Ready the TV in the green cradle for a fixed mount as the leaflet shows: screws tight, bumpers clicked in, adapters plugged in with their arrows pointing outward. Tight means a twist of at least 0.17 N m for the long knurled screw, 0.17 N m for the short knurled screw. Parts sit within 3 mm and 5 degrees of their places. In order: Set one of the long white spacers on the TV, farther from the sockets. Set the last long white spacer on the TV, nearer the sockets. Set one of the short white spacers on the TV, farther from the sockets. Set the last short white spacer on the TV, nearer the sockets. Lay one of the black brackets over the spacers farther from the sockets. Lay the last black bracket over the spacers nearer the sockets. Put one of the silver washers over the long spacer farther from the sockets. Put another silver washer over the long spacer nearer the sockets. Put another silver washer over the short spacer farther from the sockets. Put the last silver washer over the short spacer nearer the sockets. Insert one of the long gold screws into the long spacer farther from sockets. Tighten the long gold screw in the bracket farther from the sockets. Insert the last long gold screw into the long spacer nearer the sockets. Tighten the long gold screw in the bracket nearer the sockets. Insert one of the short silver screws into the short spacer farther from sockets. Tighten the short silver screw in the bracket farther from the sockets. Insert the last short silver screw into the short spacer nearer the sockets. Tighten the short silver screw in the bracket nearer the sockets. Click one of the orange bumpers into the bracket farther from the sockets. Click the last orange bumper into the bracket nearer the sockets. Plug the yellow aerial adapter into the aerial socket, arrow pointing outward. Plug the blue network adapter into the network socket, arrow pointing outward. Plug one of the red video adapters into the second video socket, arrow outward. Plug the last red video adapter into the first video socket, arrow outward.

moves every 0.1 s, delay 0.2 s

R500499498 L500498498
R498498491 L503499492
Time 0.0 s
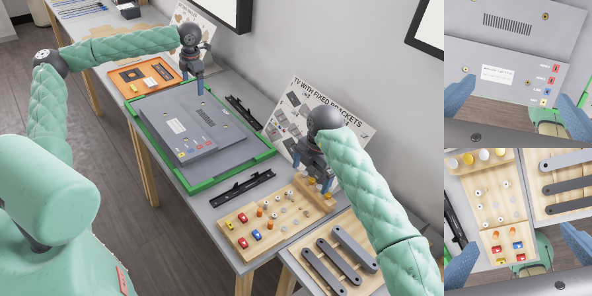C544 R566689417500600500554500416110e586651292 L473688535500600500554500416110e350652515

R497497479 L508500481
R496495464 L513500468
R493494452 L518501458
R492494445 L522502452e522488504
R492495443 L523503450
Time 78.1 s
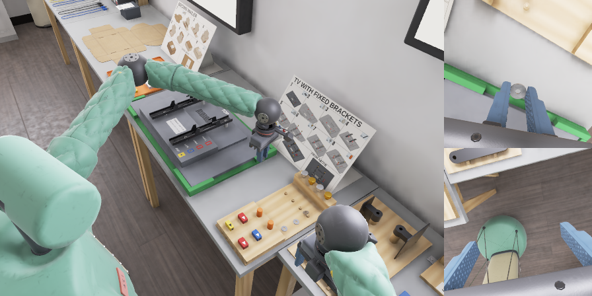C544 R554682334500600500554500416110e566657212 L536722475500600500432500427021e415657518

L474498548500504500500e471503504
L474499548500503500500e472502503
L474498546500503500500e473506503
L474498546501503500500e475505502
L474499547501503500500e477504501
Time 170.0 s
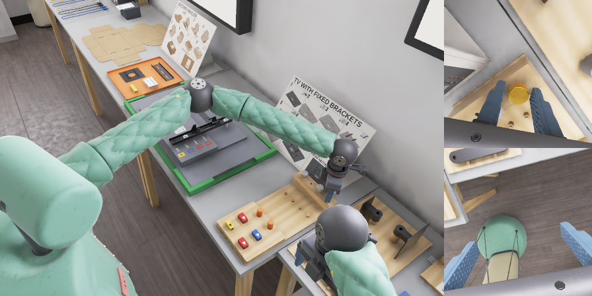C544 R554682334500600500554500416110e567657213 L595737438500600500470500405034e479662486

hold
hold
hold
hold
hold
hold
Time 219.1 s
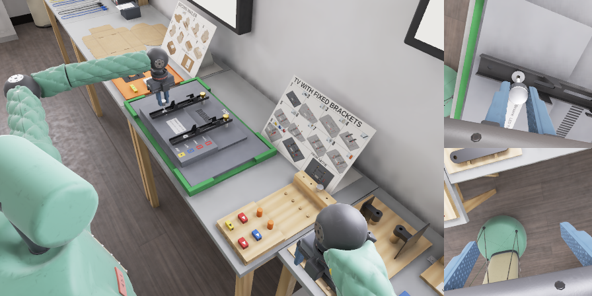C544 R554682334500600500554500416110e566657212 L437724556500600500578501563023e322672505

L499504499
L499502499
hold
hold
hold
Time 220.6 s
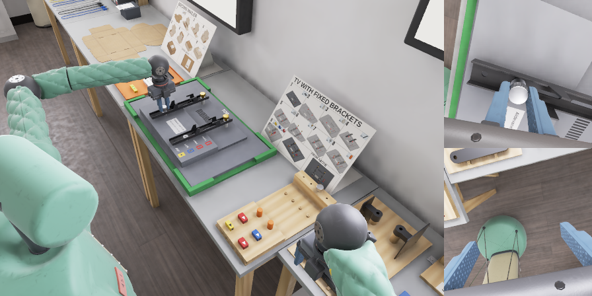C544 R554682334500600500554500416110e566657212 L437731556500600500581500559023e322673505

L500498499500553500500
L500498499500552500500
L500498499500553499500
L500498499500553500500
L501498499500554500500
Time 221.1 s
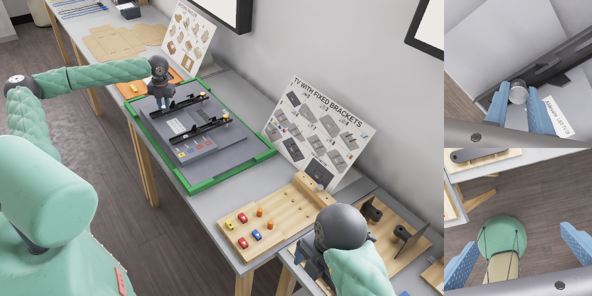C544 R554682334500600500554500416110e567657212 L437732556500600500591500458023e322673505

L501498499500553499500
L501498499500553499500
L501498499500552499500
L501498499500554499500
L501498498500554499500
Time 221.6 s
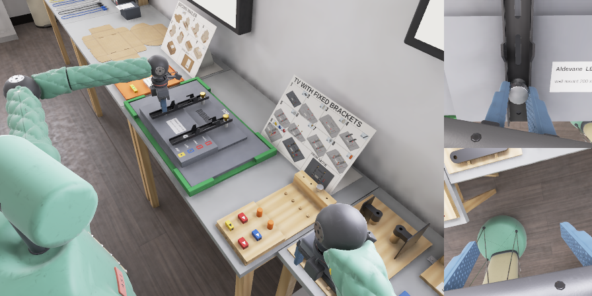C544 R554682334500600500554500416110e567657212 L437732557500600500523500403023e322673505

L501498498500553500500
L501498498500553500500
L502498498500553499500
L501498497499554500500
L501498497499554500500
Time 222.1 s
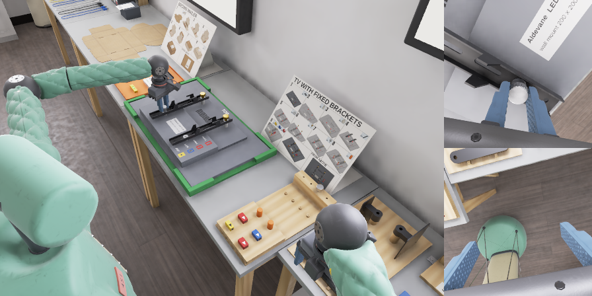C544 R554682334500600500554500416110e566657212 L437732557500600501431500428023e322673505

L501498497499553500500
L501498497499552500500
L500498497499553500500
L500498497500553500500
L500498497500553500500
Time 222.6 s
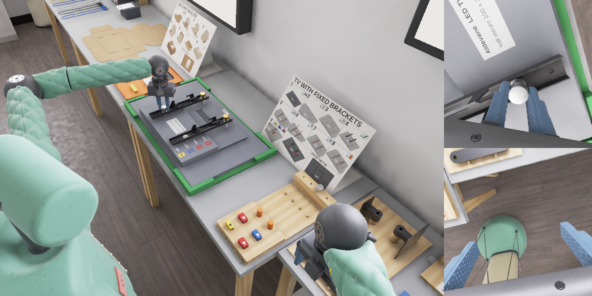C544 R554682334500600500554500416110e566657212 L437732557500600500404500529023e322672505

L500498497499550500510
L500498497499531500508
L500498497500511500500
hold
L499498499500496500500
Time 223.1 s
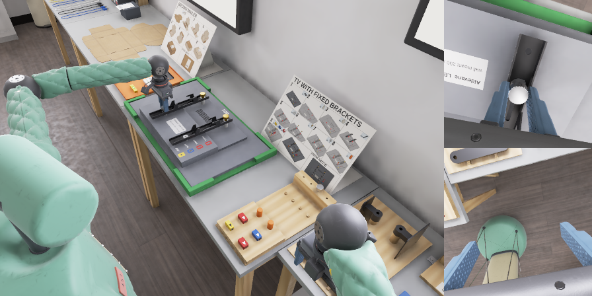C544 R554682334500600500554500416110e566657212 L437732557500600500443500582032e322672505

L499498499500477500500
L500498499500457500500
L500498499500448500500
L500498499500446500500
L499498499500445500500
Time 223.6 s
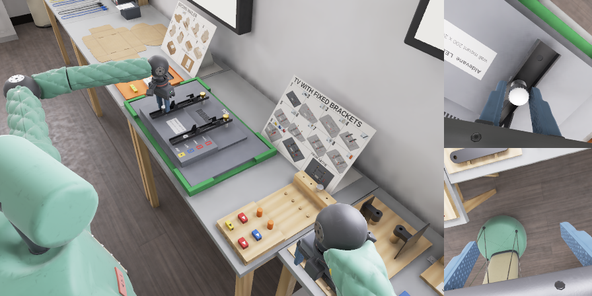C544 R554682334500600500554500416110e567657212 L437732557500600500414500551031e322672505

L499498499500445500500
L500498499500445500500
L500498498500446500500
L500498498500446500500
L500498499500446500500
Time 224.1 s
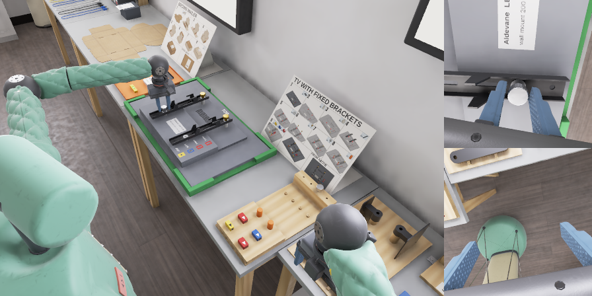C544 R554682334500600500554500416110e566657212 L437732557500600500412500452031e322672505

L500498499500446500500
L500498499500445500500
L499498498500445500500
L499498498500446500500
L500498499500446500500
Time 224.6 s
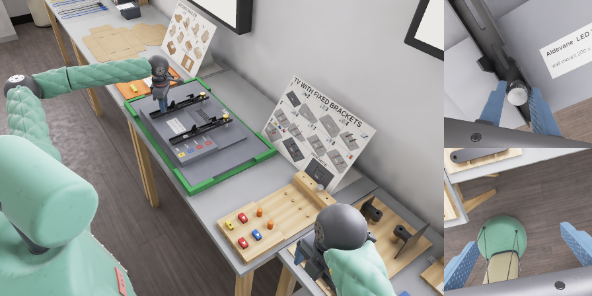C544 R554682334500600500554500416110e566657212 L437732557500600500495500400031e322672505

L500498499500446500500
L500498499500446500500
L500498499500446500500
L500498499500445500500
L499498498500444500500
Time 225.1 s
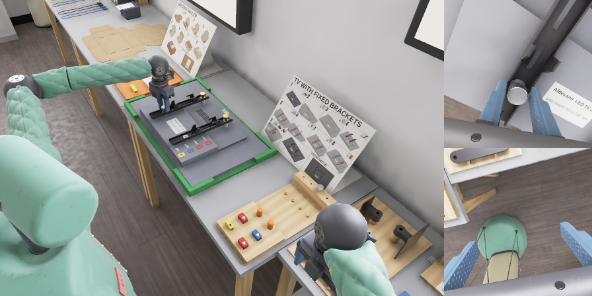C544 R554682334500600500554500416110e566657212 L437732557500600500588500452031e322672505

L499498498500445500500
L500498499500446500500
L500498499500446500500
L500498499500446500500
L500498499501446500500
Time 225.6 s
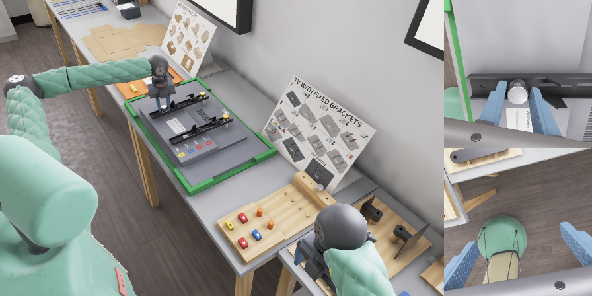C544 R554682334500600500554500416110e566657212 L437732557500600500586500552031e322672505

L500498498501446500500
L499498498500446500500
L499498499500449500500
L500498499500467500500
L500498499
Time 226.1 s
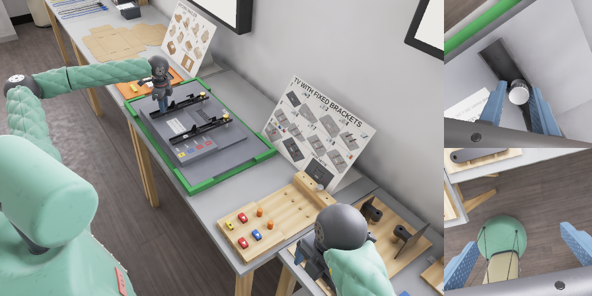C544 R554682334500600500554500416110e566657212 L437732556500600500511500599031e322672505

hold
L499498499500500500483
hold
L500498498
hold
hold
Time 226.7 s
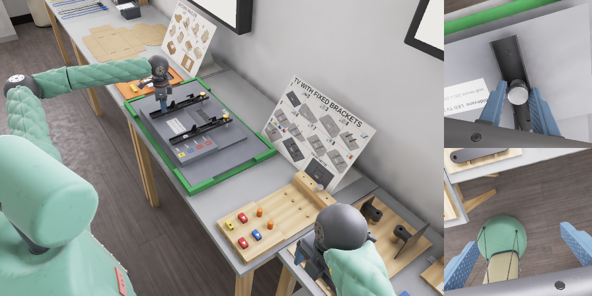C544 R554682334500600500554500416110e566657212 L437732557500600500492500600030e322672505

hold
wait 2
L500498498500523500500
L500498498500546500500
L500498498500555500500
L500498498500555500500
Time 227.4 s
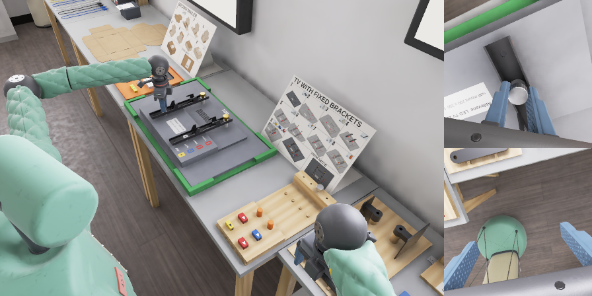C544 R554682334500600500554500416110e566657212 L437732557500600500515500599023e322672505

L500498498500555500500
L500498498500556500500
L500498498500555499500
L500498498500555499500
L500498498500555500500
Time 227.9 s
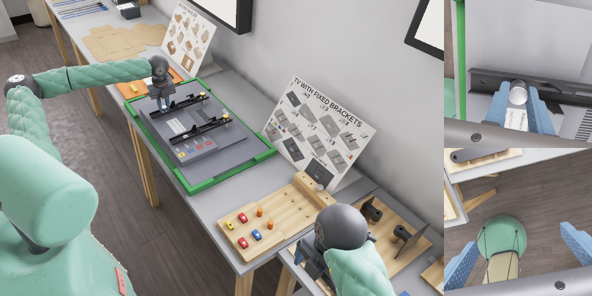C544 R554682334500600500554500416110e566657212 L437732557500600500592500538023e322672505

L500498498500555500500
L500498498500556500500
L500498498500555500500
L500498498500555500500
L500498498500556500500
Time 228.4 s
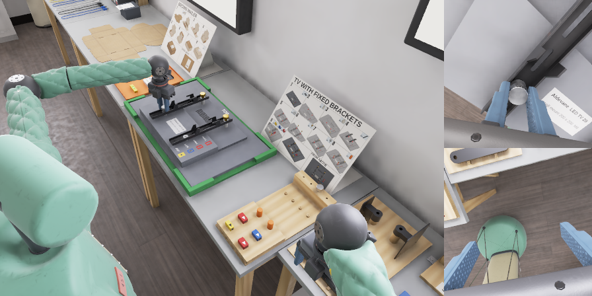C544 R554682334500600500554500416110e566657212 L437732557500600500574500433023e322672505

L500498498500554500500
L500498498500555500500
L500498498500555500500
L500498498500556500500
L500497498500555500500
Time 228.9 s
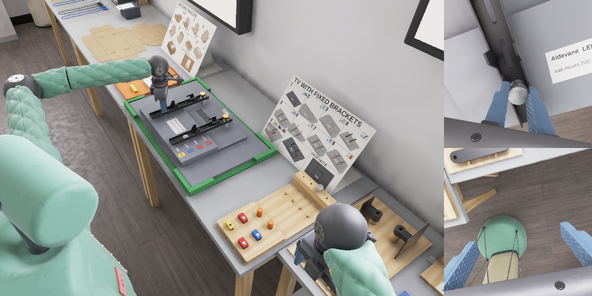C544 R554682334500600500554500416110e566657212 L437732557500600500490500400023e321672505

L500497498500556500500
L500497498500554500500
L500497498500555500500
L500497498500555500500
L500497498500555500500
